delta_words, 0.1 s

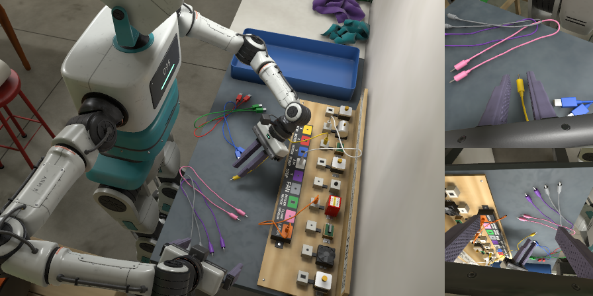R -19 913 365, 26 82 52, -89 0 45, 128. L 62 1073 721, -65 71 -28, -40 -1 92, 28. Base. Camera 1124, 0 80 60, 100 -1 0

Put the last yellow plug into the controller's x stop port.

R right 0 L left 1 down 8 near 1 ccw 1 B500500500
